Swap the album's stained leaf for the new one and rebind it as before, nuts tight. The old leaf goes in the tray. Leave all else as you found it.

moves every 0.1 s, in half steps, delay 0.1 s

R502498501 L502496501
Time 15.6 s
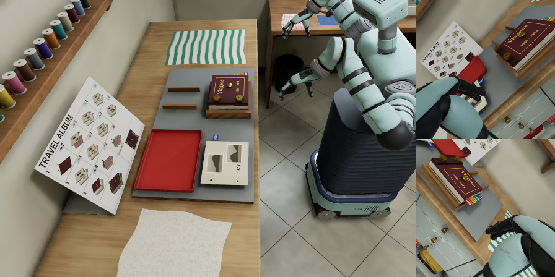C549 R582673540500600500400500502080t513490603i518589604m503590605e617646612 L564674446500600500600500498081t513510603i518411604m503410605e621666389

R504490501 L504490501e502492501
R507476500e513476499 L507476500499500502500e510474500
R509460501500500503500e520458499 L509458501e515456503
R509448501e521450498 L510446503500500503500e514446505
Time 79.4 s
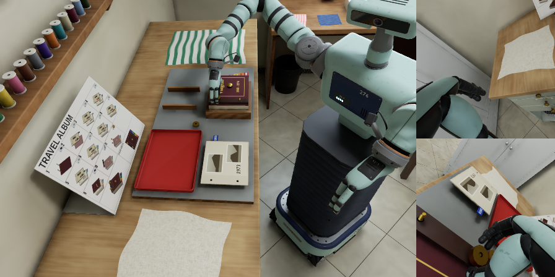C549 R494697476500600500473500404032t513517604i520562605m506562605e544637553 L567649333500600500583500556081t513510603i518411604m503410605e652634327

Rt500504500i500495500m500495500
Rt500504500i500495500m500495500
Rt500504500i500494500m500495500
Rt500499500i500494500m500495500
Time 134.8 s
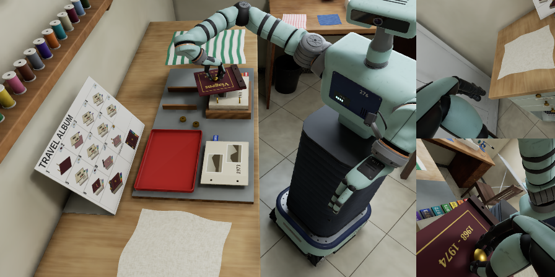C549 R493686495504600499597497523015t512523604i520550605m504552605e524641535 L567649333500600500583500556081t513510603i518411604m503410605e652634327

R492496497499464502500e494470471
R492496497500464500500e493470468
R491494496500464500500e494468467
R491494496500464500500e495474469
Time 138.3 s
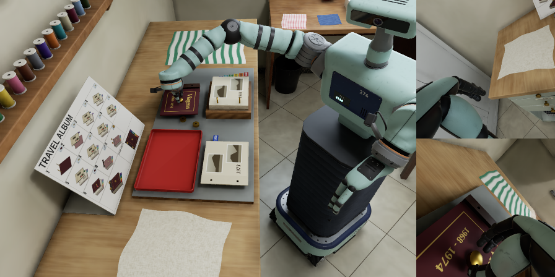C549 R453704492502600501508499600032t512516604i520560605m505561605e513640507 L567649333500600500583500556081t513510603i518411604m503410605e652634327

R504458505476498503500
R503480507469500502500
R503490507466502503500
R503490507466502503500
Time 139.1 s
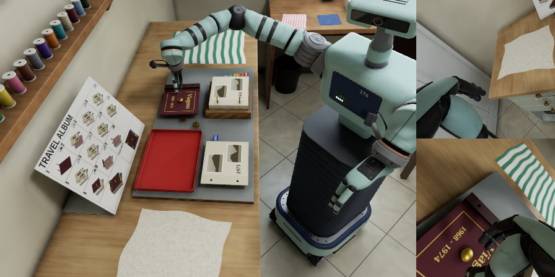C549 R454695492497591459508541591036t512515604i520563605m505563605e519639525 L567649333500600500583500556081t513510603i518411604m503410605e652634327

R505490506466502503500
R504490505466502503500
R504492505464500502500
R504492505463500503500
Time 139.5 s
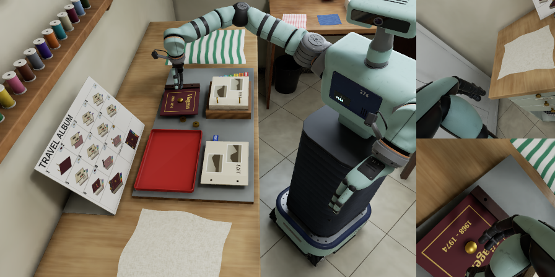C549 R454693493494578437507563577036t512515604i520563605m505564605e523640533 L567649333500600500583500556081t513510603i518411604m503410605e652634327

R504492505465502505500
R507492505466502503500
R505492503469502502500
R502492504470502504500
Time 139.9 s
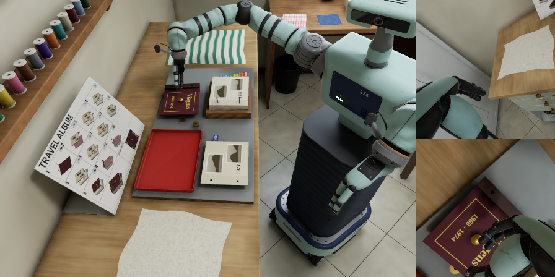C549 R454692493492558419506582558036t512515604i520563605m505564605e527642540 L567649333500600500583500556081t513510603i518411604m503410605e652634327

R503494502476500503500
R503494502484500501500
hold
R504496501499500502500
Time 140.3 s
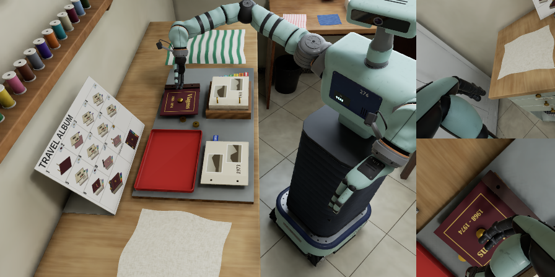C549 R454691493490543410505591542036t512515604i520563605m505564605e530643543 L567649333500600500583500556081t513510603i518411604m503410605e652634327

hold
hold
hold
hold
Re494516501
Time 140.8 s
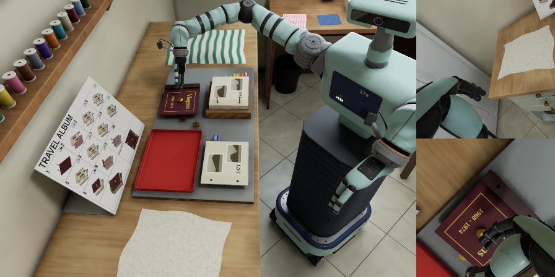C549 R454691493490542410504591542036t512515604i520563605m505564605e530643543 L567649333500600500583500556081t513510603i518411604m503410605e652634327

Re495524504
R503498500e495526504
Re495528504
hold
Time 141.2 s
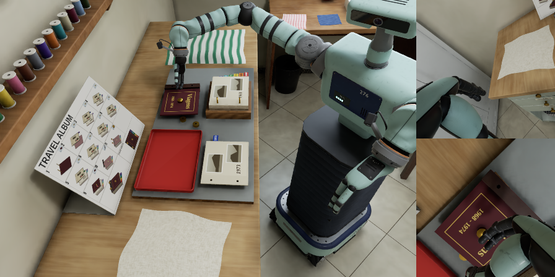C549 R454691493490542410504591542036t512515604i520563605m505564605e530648545 L567649333500600500583500556081t513510603i518411604m503410605e652634327

Re496524502
Re493536503
Re492540501
Re493542500 Le496502499
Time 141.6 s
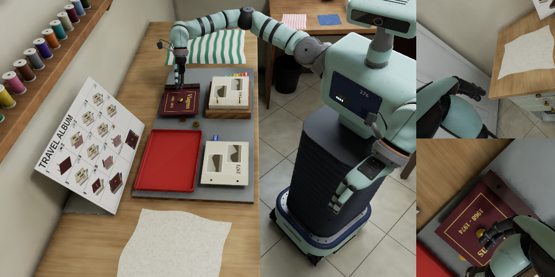C549 R454691493490542410505591542036t512515604i520563605m505564605e529654546 L567649333500600500583500556081t513510603i518411604m503410605e652634327

Re492546497 Le496502499
Re492552494
Re491554491
Re489550487
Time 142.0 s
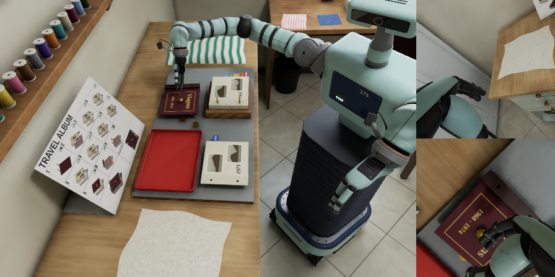C549 R454690493490542410504591542036t512515604i520563605m505564605e528665545 L567648333500600500583500556081t513510603i518411604m503410605e652634327

hold
hold
hold
hold
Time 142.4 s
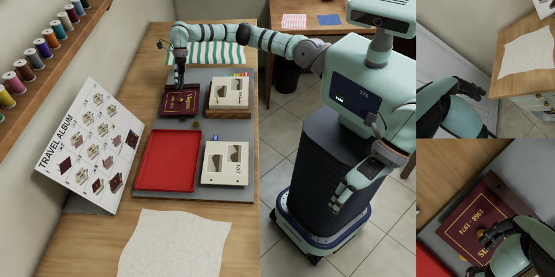C549 R454691493490542410505591542036t512515604i520563605m505564605e527668545 L567649333500600500583500556081t513510603i518411604m503410605e652635327

hold
R516496516497500500500t500506500i500495500m500495500
R528498532494502501500e527506531
R545496554490502500500t500506500i500495500m500494500e545512547
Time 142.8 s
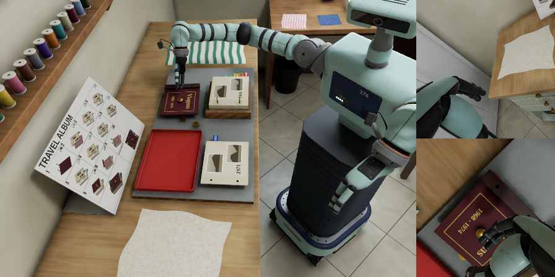C549 R456691495490541409504591540031t513517604i520561605m505561606e531669549 L567649333500600500583500556081t513510603i518411604m503410605e652635327

R559496569487502501500t500505500i500495500m500495500e564516558
R566496576487502501500t500502500i499499500m500498500e570522557
R569496579487502501500t501508498i499496499m500496498
R567496579486504502500t500501500i500499500m500498500
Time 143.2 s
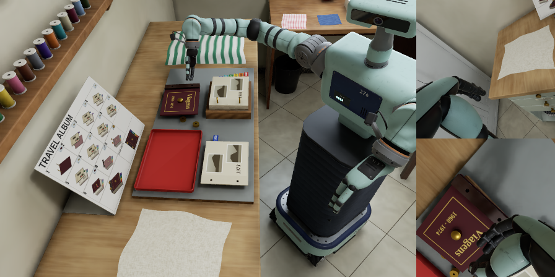C549 R469690511487532406504595532021t513523604i520556605m505556605e546674561 L567649333500600500583500556081t513510603i518411604m503410605e652635327

R567496579486504502500t501508498i500496499m500495498
R572500575487502501500t500498501i500500501m500501501
R578502570487504501500
R587508557487508501500t499496501e588544521
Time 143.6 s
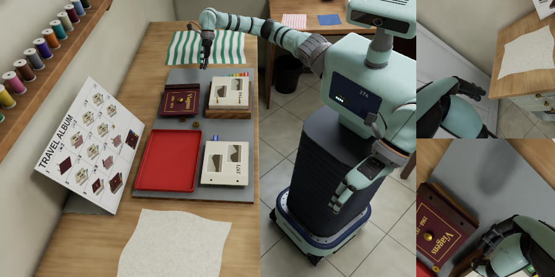C549 R483690528482522404503598522014t513527604i520554605m505553605e565680569 L567649333500600500583500556081t513510603i518411604m503410605e652635327

R596516541490510500500e594552513
R599522523493512500500
R601528510496514499500
R604530502496514499500
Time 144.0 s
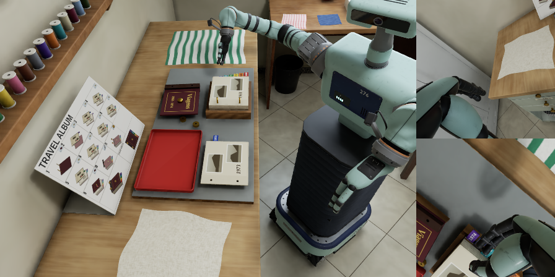C549 R504694536472516405504599515018t513524604i520555606m505555605e588692571 L567649333500600500583500556081t513510603i518411604m503410605e652635327

R603530500496514499500
R596530489497512500500e601542464
R585528477497508500500
R560520471498504499500
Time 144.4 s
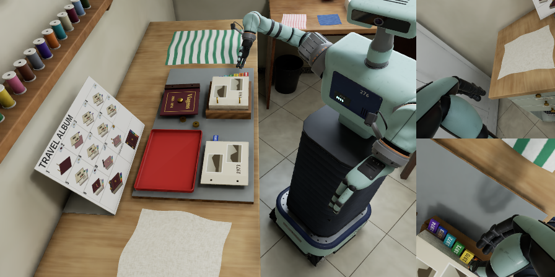C549 R523700536462514408505599513018t513524604i520555606m505555605e607699565 L567649333500600500583500556081t513510603i518411604m503410605e652635327

R535512471
R517506483
hold
hold
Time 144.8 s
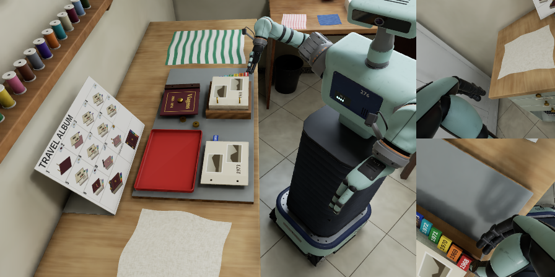C549 R532704531460514409505599513018t513524604i520555606m505555605e616703560 L567649333500600500583500556081t513510603i518411604m503410605e652635327

R502498501
hold
hold
R499498492t500503499i500497499m500498499
R496498482t501509498i500494498m500495498
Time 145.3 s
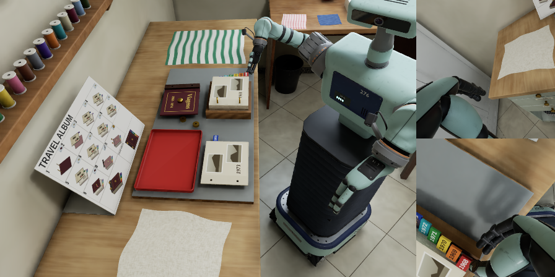C549 R532704531461514409506599513018t513524604i520555606m505555605e616703560 L567649333500600500583500556081t513510603i518411604m503410605e652635327

R491498474t500503499i500498499m500498499
R489498470500502500500t501508498i500496499m500497499
R490492473503502500500t501513496i499494498m499494498
R493482475507500497500t502515495i499493498m499493498
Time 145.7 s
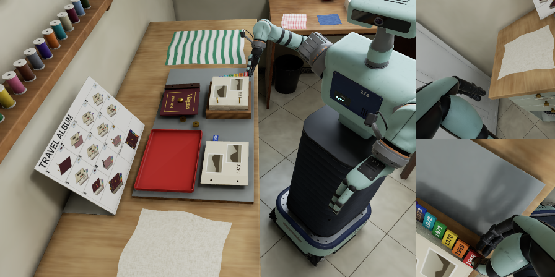C549 R529704525460514409506599513009t513530603i520550604m505552604e613705560 L567649333500600500583500556081t513510603i518411604m503410605e652635327

R497472480510500497500t499492503i500504502m500503502e470490515
R499468484511500495500t499488504i501505502e470486518
R497476476t498486504i501505502m501505502
R497488476t499494501i500502500m500502500
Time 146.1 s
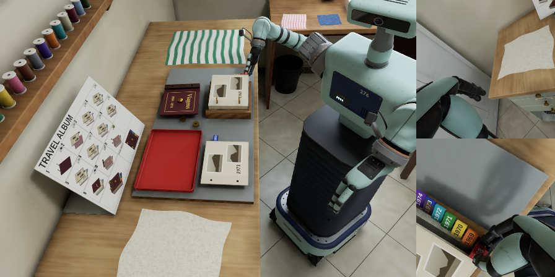C549 R528700521461521411509598520009t513530604i520551605m505552605e607703563 L567649333500600500583500556081t513510603i518411604m503410605e652635327

R500494486t500499500
R502496497500500500500t500502499i500499499m500499500
hold
Ri500499500
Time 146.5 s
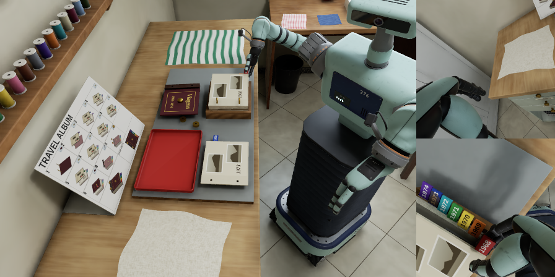C549 R527699517461523411509597521015t512525605i520553605m505554605e605703564 L567649333500600500583500556081t513510603i518411604m503410605e652635327

Rt500503500i500497500m500497500
Rt500505500i500495500m500494499
Ri500495500
Rt500505500i500495500m500494500
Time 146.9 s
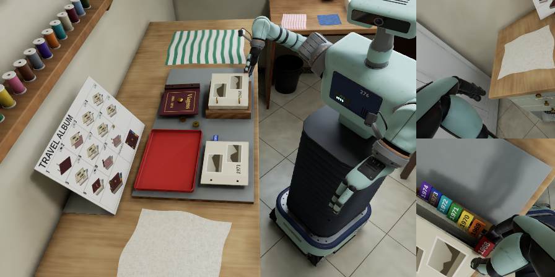C549 R527699517461522411509597520007t512530604i520549605m505549605e605703564 L567649333500600500583500556081t513510603i518411604m503410605e652635327

Rt500504500i500495500m500501500
Rt500504500i500494500m500501500
Rt500505500i500497500
R502498501496500502500t502520491i497489495m499489495
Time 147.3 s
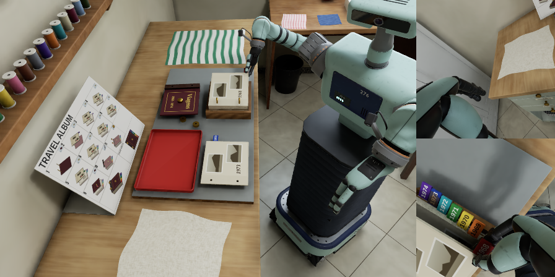C549 R527699518461522411509597520002t512533605i521546607m505549605e605703564 L567649333500600500583500556081t513510603i518411604m503410605e652635327

R502498501492500504500t506537475i494480488m498479488
R502498501490500507500t510545458i492472481m498474482
R503498502487500508500m498476483
R503498502484500508500t510544460i492472482m498475483
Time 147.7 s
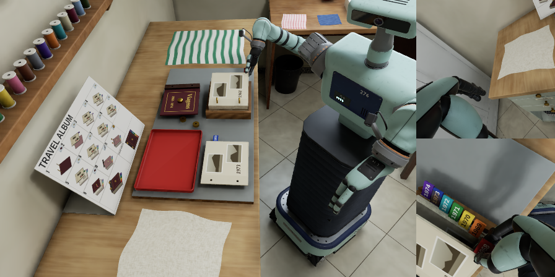C549 R527699518460514409505599513000t513536603i520545605m505545604e607707560 L567649333500600500583500556081t513510603i518411604m503410605e652635327

R502498501481500509500i492471481m498476483
R502500501482500512500
R502500501485500511500
R503498502488498506500
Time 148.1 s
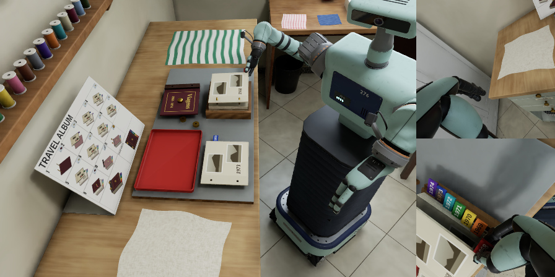C549 R527698518460499409497600500000t513535604i520545605m505545604e610713555 L567649333500600500583500556081t513510603i518411604m503410605e652635327

R503498502492500504500
R502498501496500502500
hold
hold
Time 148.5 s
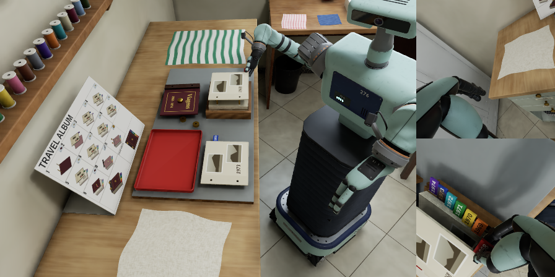C549 R527698518460495408496600496000t513535604i520545605m505545604e610714554 L567649333500600500583500556081t513510603i518411604m503410605e652635327

R502490501503500502500
R503484502508502503500
R503476502
R504470501502500501500
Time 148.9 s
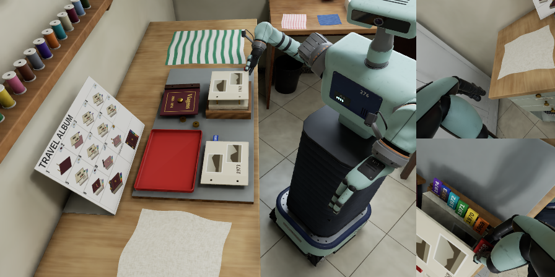C549 R527697518459498409495600500000t513535604i520545605m505545604e610713555 L567649333500600500583500556081t513510603i518411604m503410605e652635327

R503478500
R502490501m498477484
Re495506497
hold
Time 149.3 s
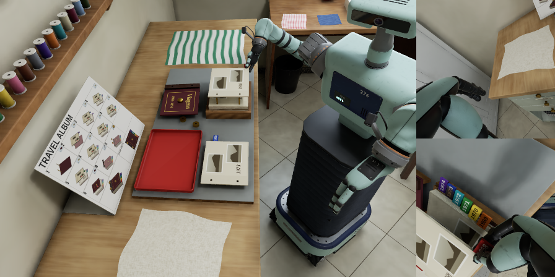C549 R528693518460499409495600501000t513535604i520545605m505545604e608712557 L567649333500600500583500556081t513510603i518411604m503410605e652635327

hold
hold
hold
R486496502
R466496503499498502500
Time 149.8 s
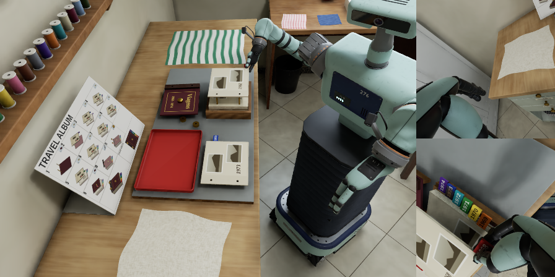C549 R527693518460498409495600501000t514535604i520545605m505545604e606712557 L567649333500600500583500556081t513510603i518411604m503410605e652635327

R443496504500494500500
R425496508500494500500
R415494509499496502500
R411494508500496503500e413482512
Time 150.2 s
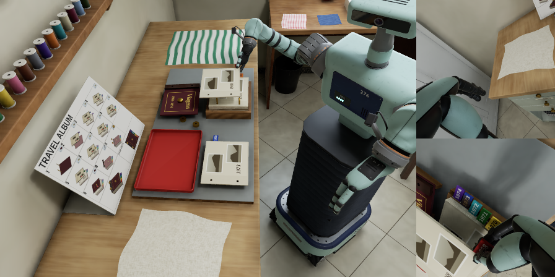C549 R513693519464498407495600500000t514535604i520545605m505544604e591709562 L567649333500600500583500556081t513510603i518411604m503410605e652635327

R408494508502494501500e411478508
R408494508502494501500e413472505
R410498510502496501500e417470500
R411506508500496503500e423472494
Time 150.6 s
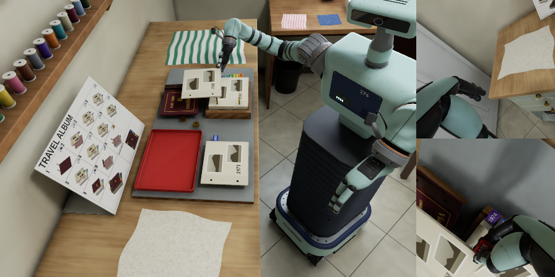C549 R495693521468499405495600500000t514535604i520545605m505544604e576704563 L567649333500600500583500556081t513510603i518411604m503410605e652635327

R417524507500496503500e432482486
R427542507499496502500t508544461m498478485
R444550507499496502500
R459550506500498503500
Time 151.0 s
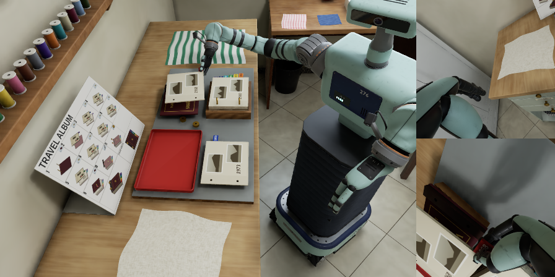C549 R476699523473498404494600500000t513535604i520545605m505544604e560699561 L567649333500600500583500556081t513510603i518411604m503410605e652635327

R479542502500500503500
R496528499
R503512500
hold
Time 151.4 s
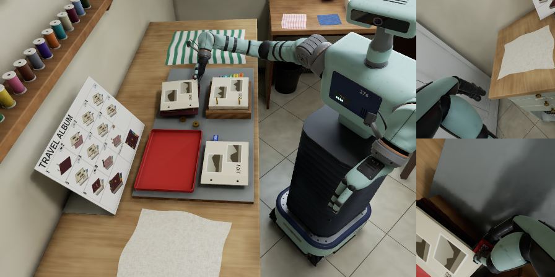C549 R470708523475498403493600499000t513535604i520545605m505545604e556700558 L567649333500600500583500556081t513510603i518411604m503410605e652635327

hold
hold
R503498500500500500500t502528485i496484493m499488494
R503498500501500498500t500499500i500499500m500499500
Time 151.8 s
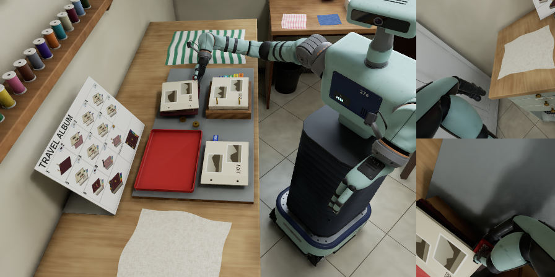C549 R470709523474498403493600500000t513535604i520546606m505545604e556700558 L567649333500600500583500556081t513510603i518411604m503410605e652635327

Ri500501500m500501500
R503496500503500500500t500499500i501501500m500502500
R503496500504500498500t500500499i500502499
R503496500504500498500t500499499i500502499m500503499
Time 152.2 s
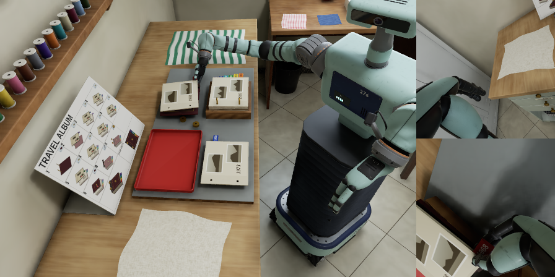C549 R470709523474500403494600502002t513532604i520547606m505547605e556700558 L567649333500600500583500556081t513510603i518411604m503410605e652635327

R503496500505500496500t500492500i500508499m500508500
R503496500507500497500i500507500
R503494500507500497500t500494501i500504500m500505501
R503494500506500495500
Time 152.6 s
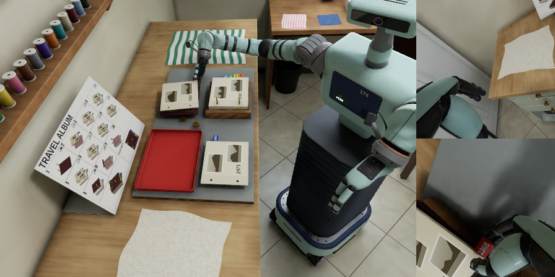C549 R470709523474505403497600506015t513526604i520554605m505554605e556698559 L567649333500600500583500556081t513510603i518411604m503410605e652635327

R502496501506500495500
R502496501507500497500
R503496500507500497500
R503496500506500495500
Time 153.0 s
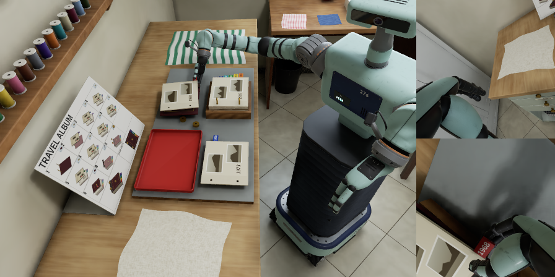C549 R470709524475511404500599511017t513524605i520554605m505554605e555695560 L567649333500600500583500556081t513510603i518411604m503410605e652635327

R503496500506500495500
R503496502505500496500
R506496512504500498500
R510496527504500498500
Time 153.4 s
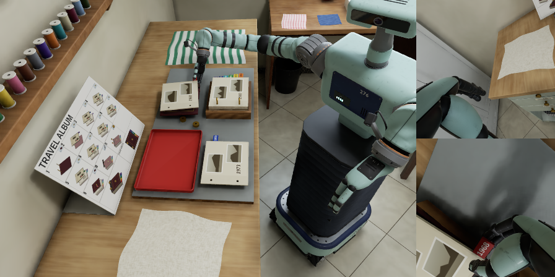C549 R470710525475516404504599515017t513524605i520554605m505554605e554693561 L567649333500600500583500556081t513510603i518411604m503410605e652635327

R515496545e509490509
R521496557
R540496551500502500500
R562494537500506500500
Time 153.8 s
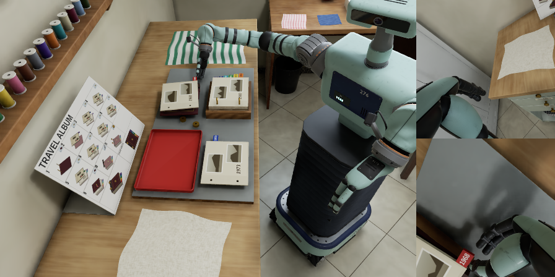C549 R475710536474517405505599516017t513524605i520554605m505554605e559690564 L567649333500600500583500556081t513510603i518411604m503410605e652635327

R583490517499510502500
R599488502497512500500e601540513
R607486495497514500500
R607486495497512500500
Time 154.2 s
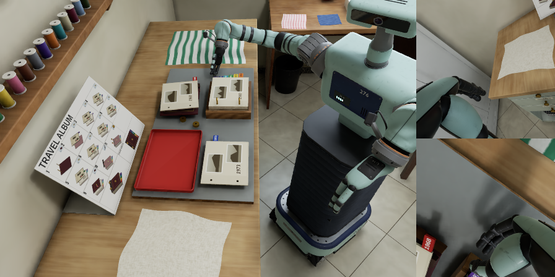C549 R495708538464516408505599515017t513524605i520554605m505554605e581697568 L567649333500600500583500556081t513510603i518411604m503410605e652635327

R605488494497512500500
R603488492497512500500e604526481
R599490485496510499500
R587492474496506499500
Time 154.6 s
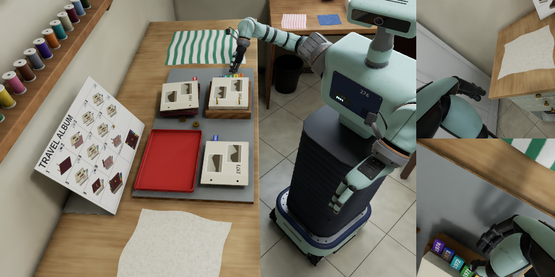C549 R515706537456515411506599514017t513524605i520554605m505554605e599702565 L567649333500600500583500556081t513510603i518411604m503410605e652635327

R561494470497502500500
R537496472
R519498484
R506498495
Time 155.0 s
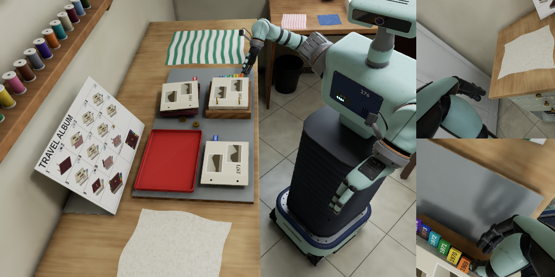C549 R527705531454514412506599512017t513524605i520554605m505554605e614705560 L567649333500600500583500556081t513510603i518411604m503410605e652635327

hold
hold
R497498493t500502500i500498500m500498500
R494498484t500508498i499497499m500497499
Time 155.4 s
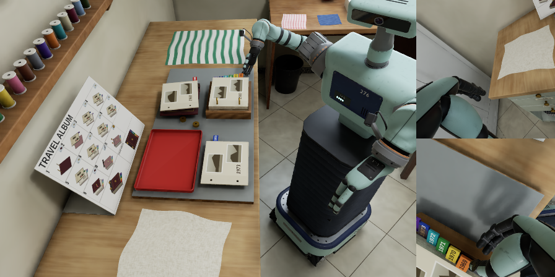C549 R526705530454514412507599512017t513524605i520554605m505554605e613705560 L567649333500600500583500556081t513510603i518411604m503410605e652635327

R490498476t500502500i500499500m500498500
R488496472503500500500e478518497
R488488472504500498500e473510503
R490480476505500496500
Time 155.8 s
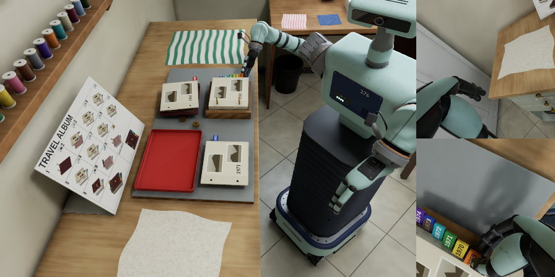C549 R524705525454515412507599513012t513527604i520553605m505552605e610707560 L567649333500600500583500556081t513510603i518411604m503410605e652635327

R496472482508500496500
R500468486511500495500
R501478481
R499490477503500500500
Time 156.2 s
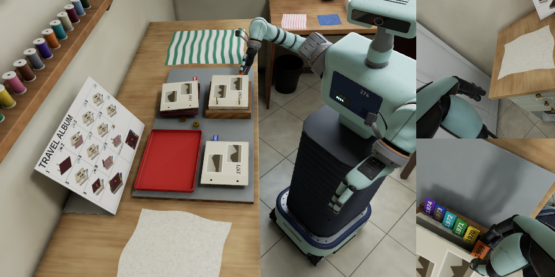C549 R522700520455522414511597520013t513527605i520553605m505552605e603703564 L567649333500600500583500556081t513510603i518411604m503410605e652635327

R500494486
R501496496
hold
hold
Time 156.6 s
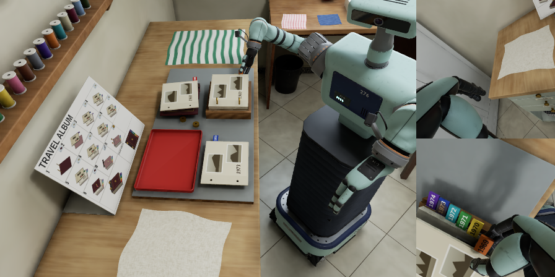C549 R522700518455523414511597520013t513527605i520553605m505552605e602704564 L567649333500600500583500556081t513510603i518411604m503410605e652635327

Rt500503500i500498500
Rt500505500i500496500
Rt500505500i500496500
Rt500505500i500495500
Rt500505500i500501500
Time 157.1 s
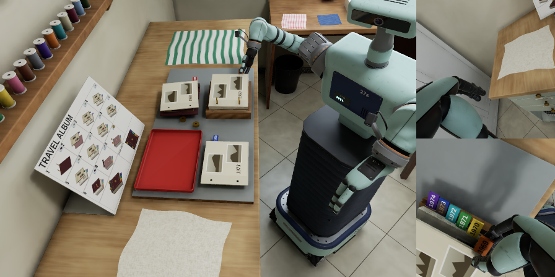C549 R522700518455523414511597520006t513532605i520549605m505552605e602704564 L567649333500600500583500556081t513510603i518411604m503410605e652635327

Rt500505500
Rt500505498i499496499m500497499
Rt503524486i497485494m499487494
Rt507538470i495475488m498479488
